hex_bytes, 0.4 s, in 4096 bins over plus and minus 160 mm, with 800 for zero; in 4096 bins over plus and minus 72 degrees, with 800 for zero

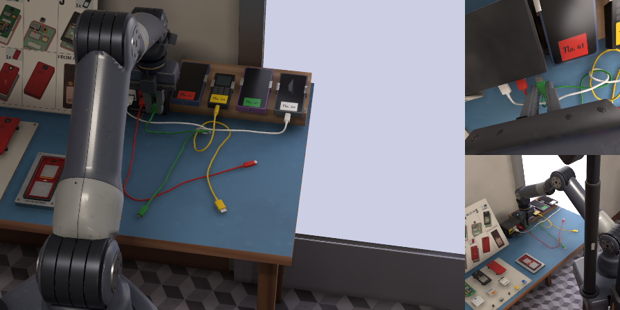R -163 1137 1321, 0 100 2, 99 1 -15, 15. Base. Camera 1193, 1 70 72, 100 -1 0

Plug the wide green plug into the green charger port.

8857FB801800800800FFF800800800
